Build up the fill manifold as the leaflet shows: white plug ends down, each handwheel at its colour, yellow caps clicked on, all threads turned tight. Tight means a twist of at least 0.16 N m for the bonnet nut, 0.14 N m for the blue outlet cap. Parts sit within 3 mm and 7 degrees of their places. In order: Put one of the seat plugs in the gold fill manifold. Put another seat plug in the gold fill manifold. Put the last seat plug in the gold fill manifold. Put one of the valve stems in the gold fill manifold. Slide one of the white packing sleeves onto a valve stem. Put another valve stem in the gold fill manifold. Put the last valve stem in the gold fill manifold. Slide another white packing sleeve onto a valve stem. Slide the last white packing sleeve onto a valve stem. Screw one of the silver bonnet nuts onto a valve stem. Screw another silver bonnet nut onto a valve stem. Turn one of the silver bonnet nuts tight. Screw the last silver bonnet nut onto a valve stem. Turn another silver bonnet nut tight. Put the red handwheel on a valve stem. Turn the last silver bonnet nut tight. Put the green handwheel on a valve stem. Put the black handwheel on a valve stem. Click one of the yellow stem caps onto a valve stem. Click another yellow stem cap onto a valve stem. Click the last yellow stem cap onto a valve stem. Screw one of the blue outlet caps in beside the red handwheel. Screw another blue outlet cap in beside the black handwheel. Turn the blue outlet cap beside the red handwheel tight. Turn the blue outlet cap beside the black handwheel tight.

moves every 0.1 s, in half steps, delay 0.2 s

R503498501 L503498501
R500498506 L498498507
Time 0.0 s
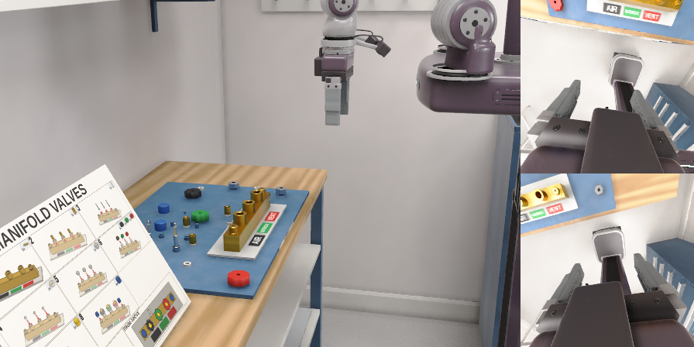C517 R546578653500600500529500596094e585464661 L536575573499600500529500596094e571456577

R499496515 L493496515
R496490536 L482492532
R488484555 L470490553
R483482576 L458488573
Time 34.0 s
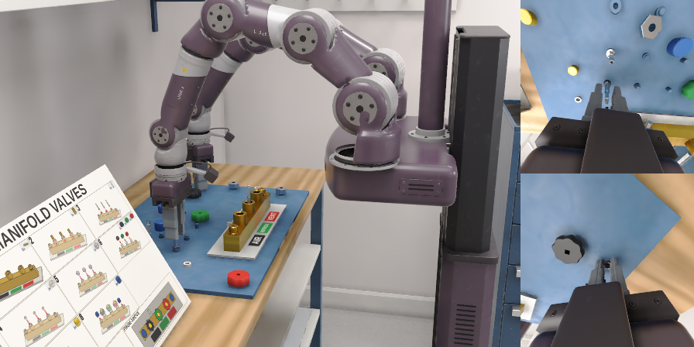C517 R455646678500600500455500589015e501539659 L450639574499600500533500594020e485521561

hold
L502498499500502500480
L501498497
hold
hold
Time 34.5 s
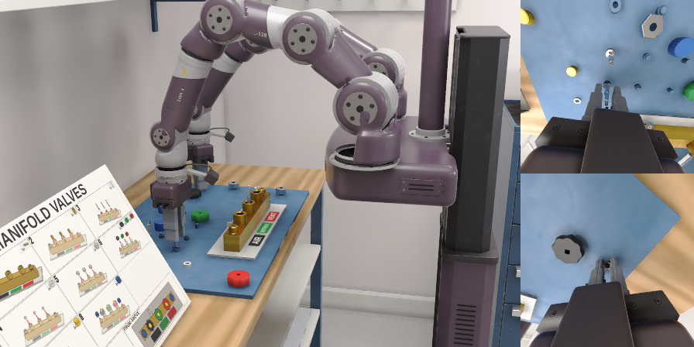C517 R455646678500600500455500589015e501539659 L450639574499600500534500594020e485522561

hold
hold
L502486499
L504470501
L516444503
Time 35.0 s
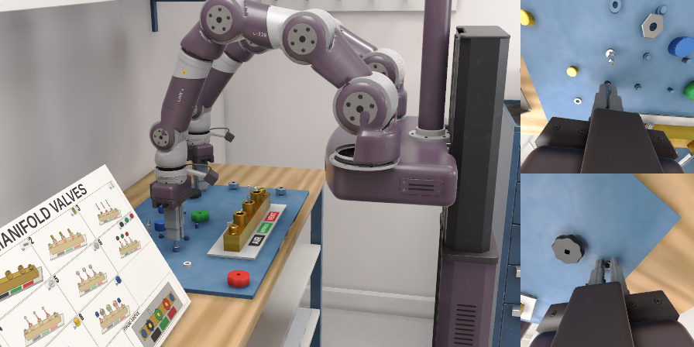C517 R455646678500600500455500589015e501539659 L450639574499600500534500594007e485522561

L532426507
L554422512
L578432520
L596454524
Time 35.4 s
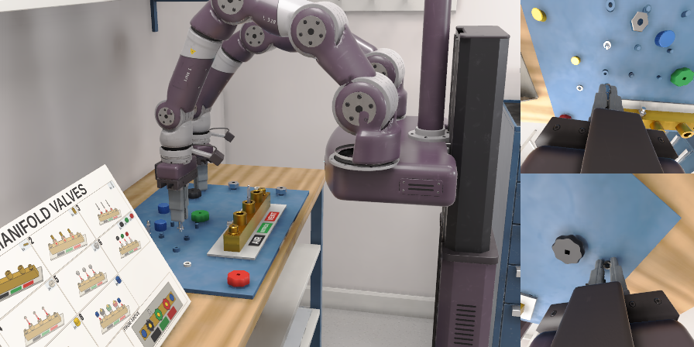C517 R455646678500600500455500589015e501539659 L453629575498600500534500594007e490513560

L603478528
L598492526
L584500522
L559506515
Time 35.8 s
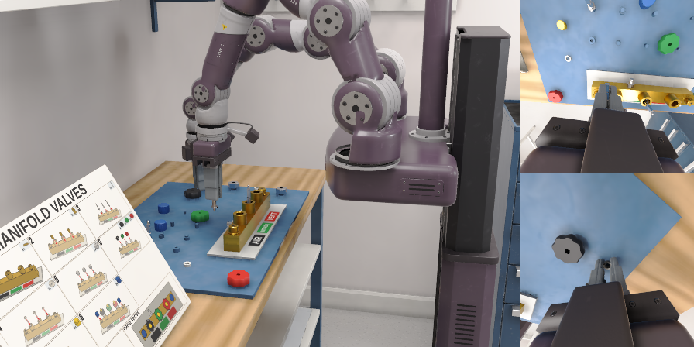C517 R455645678500600500455500589015e500539659 L474619581498600500534501594007e504502562

L537510509
L520506502
hold
hold
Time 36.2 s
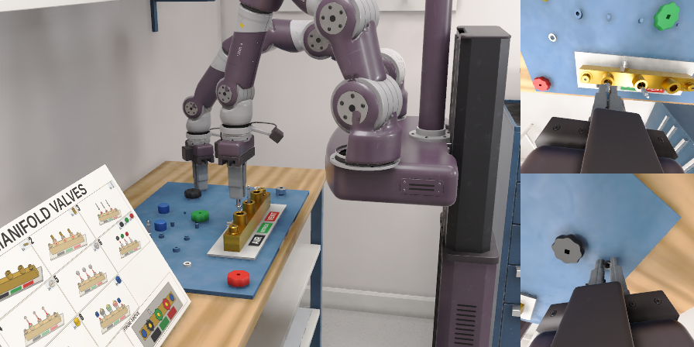C517 R455646678500600500455500589015e500539659 L485620584499600500534500594007e510500565

L502498499
hold
hold
hold
L502504499
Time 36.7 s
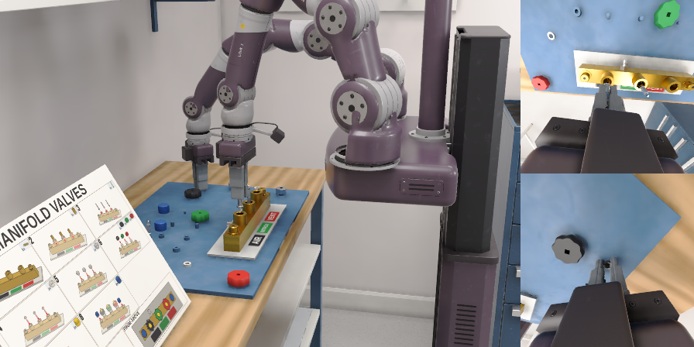C517 R455646678500600500455500589015e500539659 L485620584499600500534500594007e510500565

L502508499
L502516499
L501522497
L501526497
L502524499
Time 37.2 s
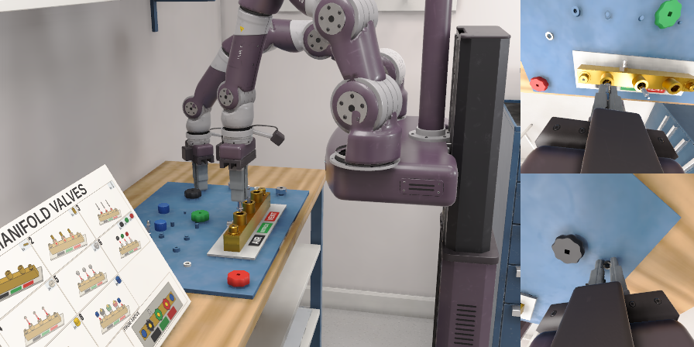C517 R455646678499600500455500589015e500539659 L485622585499600500534500594007e509501566

L504518499
L501510497
L501504497
hold
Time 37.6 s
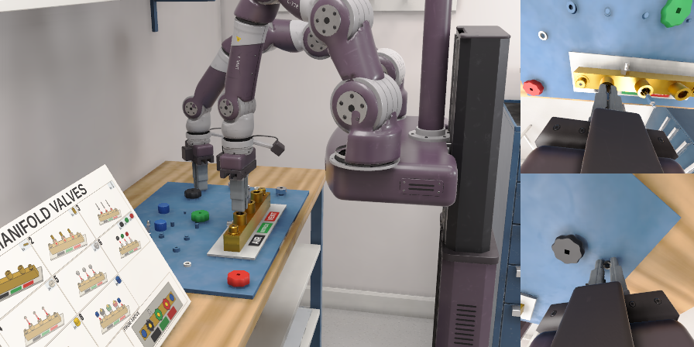C517 R455646678500600500455500589015e500539659 L485627585500600500534500594007e506505569

hold
L502500499500498500513
hold
hold
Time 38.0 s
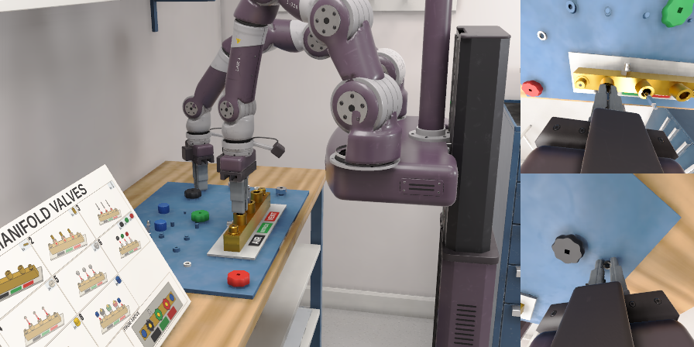C517 R455646678500600500455500589015e500539659 L485628584499600500534500594007e506506569

hold
L501490497
L501478497
L501462497
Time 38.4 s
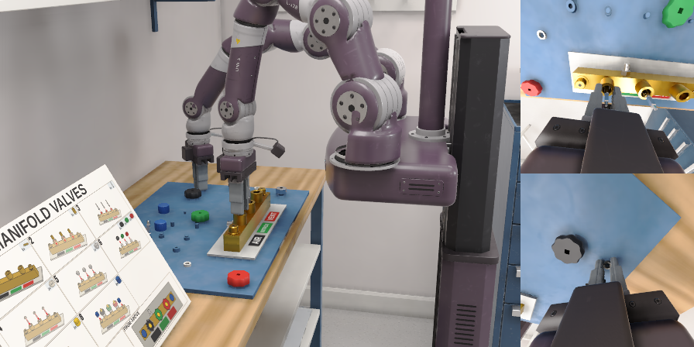C517 R455646678500600500455500589015e500539659 L485628585499600500533500594020e506506569

L502446499
L499446498
L495460497
L484480495
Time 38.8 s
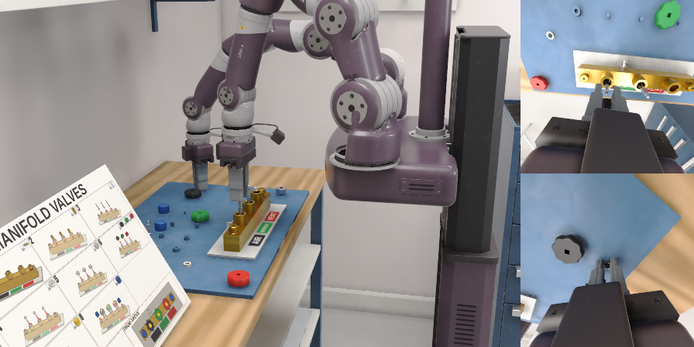C517 R455646678500600500455500589015e500539659 L485619585499600500533500594020e510500566

L463492495
L441498492
L421498489
L406502488
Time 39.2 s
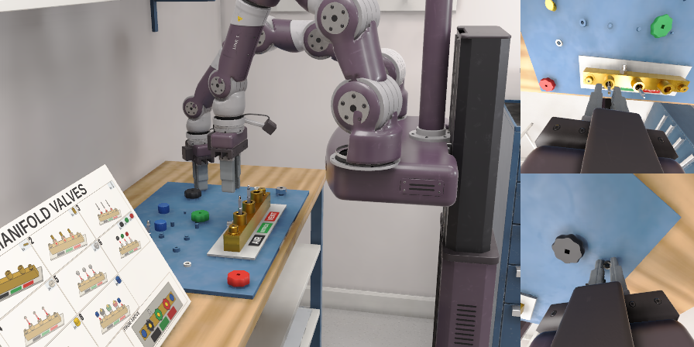C517 R455645678499600500455500589015e500539659 L481615584499600500533500594020e511498563

L399508486
L399518486
L397530486
L403538487
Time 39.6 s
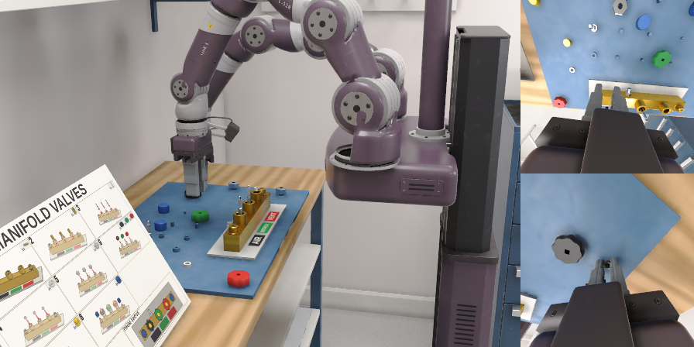C517 R455646678499600500455500589015e500539659 L459616581500600500533500594020e500504562

L417540489501498504500
L436534491
L460524494
L478512497
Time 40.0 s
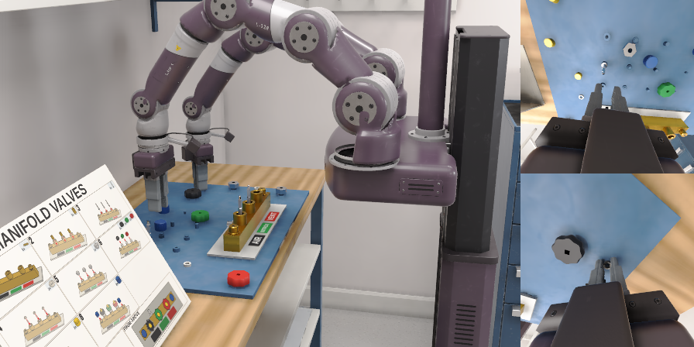C517 R455646678499600500455500589015e501539659 L441624578500600500533500594020e487516561

L493504498
hold
hold
hold
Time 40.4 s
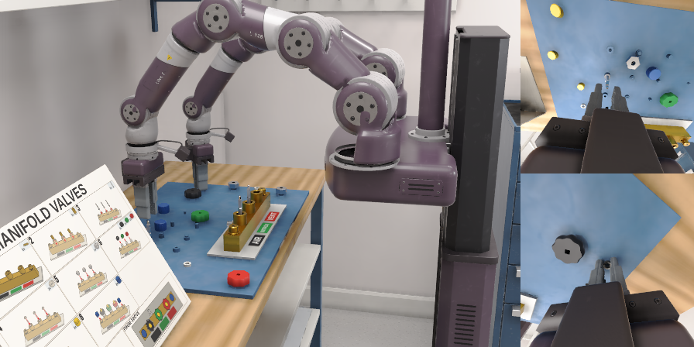C517 R455646678500600500455500589015e501538659 L435627578499600500533500594020e483521560

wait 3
L501498502
hold
L502498499
hold
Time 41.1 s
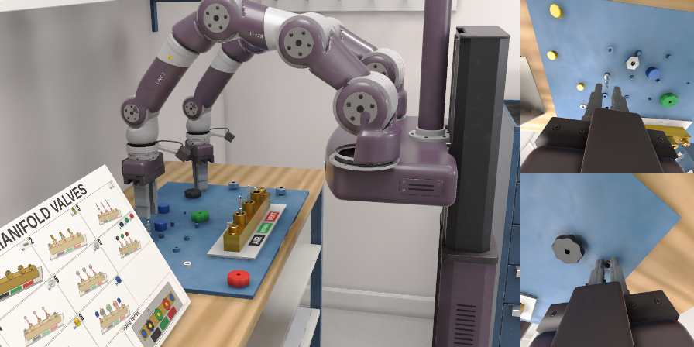C517 R455646678500600500455500589015e501539659 L435627578499600500533500595020e483521560

hold
L504504499
L504512499
L501524497
L501534497
L502538499
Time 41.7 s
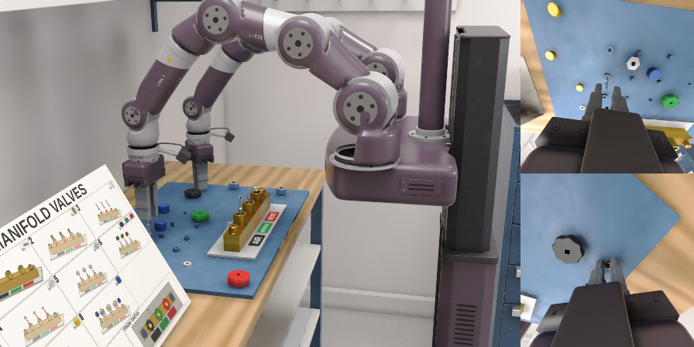C517 R455646678499600500455500589015e501539659 L435629578499600500533500595020e483522561

L502536499
L502528499
L503518497
L502506499
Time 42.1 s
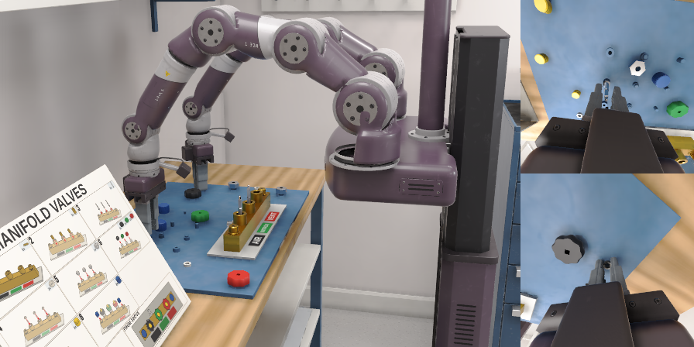C517 R455646678500600500455500589015e501539659 L435637578499600500533500595020e480528561

hold
L502498499
L501498497500500500480
hold
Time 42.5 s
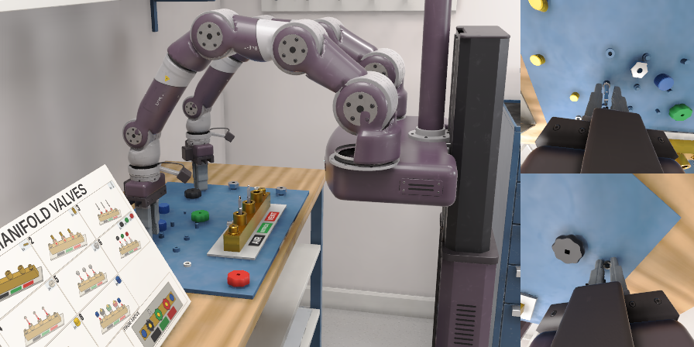C517 R455646678500600500455500589015e501539659 L435639578499600500533500595020e480529562

hold
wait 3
L502486499
L504468501
L510444505
